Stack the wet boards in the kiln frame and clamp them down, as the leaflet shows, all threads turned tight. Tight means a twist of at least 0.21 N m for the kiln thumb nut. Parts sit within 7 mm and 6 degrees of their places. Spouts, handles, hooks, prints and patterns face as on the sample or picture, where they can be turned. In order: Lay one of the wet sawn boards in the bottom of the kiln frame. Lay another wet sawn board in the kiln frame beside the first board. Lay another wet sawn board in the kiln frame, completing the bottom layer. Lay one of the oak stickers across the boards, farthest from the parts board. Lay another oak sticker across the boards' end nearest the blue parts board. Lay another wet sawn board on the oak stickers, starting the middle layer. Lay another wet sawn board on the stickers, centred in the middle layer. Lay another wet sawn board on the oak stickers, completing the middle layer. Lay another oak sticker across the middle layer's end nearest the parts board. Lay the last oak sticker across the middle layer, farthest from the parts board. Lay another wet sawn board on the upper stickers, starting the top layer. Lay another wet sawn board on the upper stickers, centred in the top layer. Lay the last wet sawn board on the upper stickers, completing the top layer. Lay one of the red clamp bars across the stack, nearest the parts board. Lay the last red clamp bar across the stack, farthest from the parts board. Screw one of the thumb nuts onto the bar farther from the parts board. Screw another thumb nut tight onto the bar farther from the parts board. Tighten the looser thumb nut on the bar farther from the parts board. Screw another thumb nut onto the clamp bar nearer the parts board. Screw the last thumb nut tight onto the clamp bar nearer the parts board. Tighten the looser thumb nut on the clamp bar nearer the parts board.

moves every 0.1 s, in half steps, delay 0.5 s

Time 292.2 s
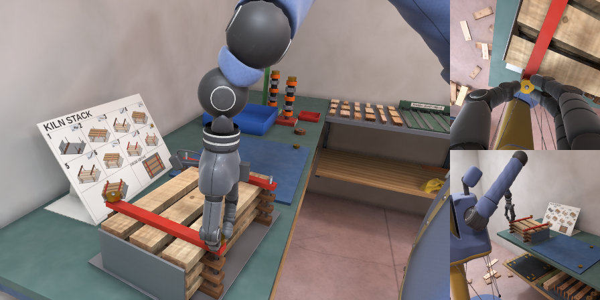C523 R500586360500600501538499592016t500481676i515519678m485520678e557437432

R502498499500602500500e484534527
R502498499500604500500
R502498499500602500500e487532525
R502498499500602500500
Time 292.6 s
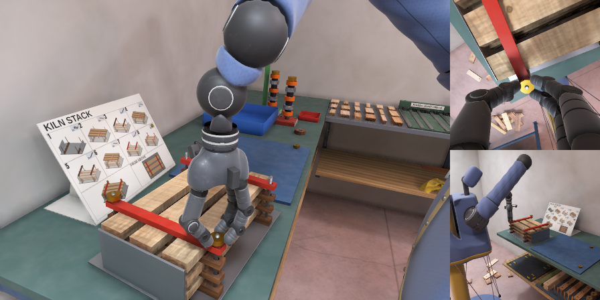C523 R499586360499600501591500541016t500481676i515519678m485519678e554444439

R502498499501602502500
R502498499500602500500e487534522
R502498499500600500500
R503498497500598500500
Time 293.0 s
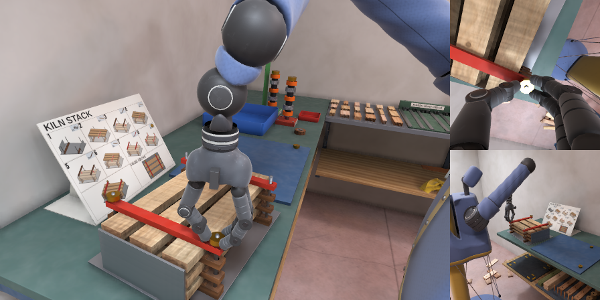C523 R499586361500600501595500468015t500480676i515518678m485519678e551451445

R503498497501586502500e489526515
R502498499501568502500
R500498497500542500500i500485494m500484494
R500498497500518500500t500518492i500486494m500485494
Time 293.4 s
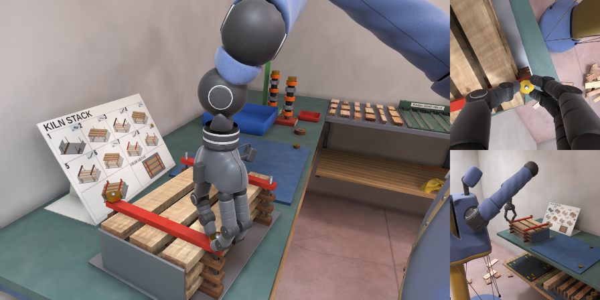C523 R500586361500600501547500412015t500480676i515518678m485519678e548458450

Rt500519491i500485494m500484493
hold
R500498497500502500500
R502498499500528500500m500484494
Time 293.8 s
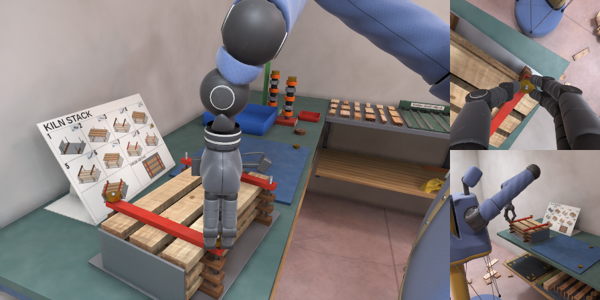C523 R500586361500600501499501400015t500480676i515518678m485519678e546462453

R503498497500566500500e494518508
R503498497500590500500t500518493i500486495m500485495
R503498497500596500500t500513495i500490496m500489496
R502498496500588500500e489526509
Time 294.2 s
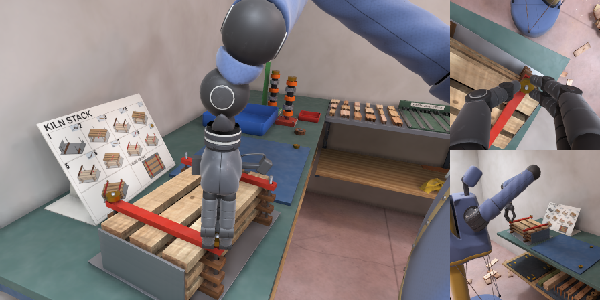C523 R500586361500600501497501400015t500480676i515518677m485519677e546462453

R502498496501554502500t500515494i500489496m500486495
R500498497501520502500t500514494i500490496m500487495
Rt500516493i500488495m500485494
Rt500518492i500487495m500484494
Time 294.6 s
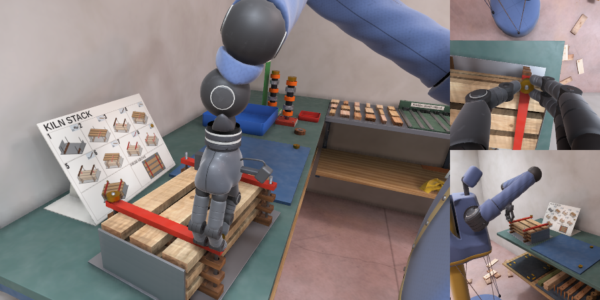C523 R501586361500600500443500418015t500480676i515518677m485519678e545467455

R502498499500506500500t500519492i500486495m500483494e503494497
R502498499500530500500e511474488
R502498496500554500500e508480491
R502498496500566500500
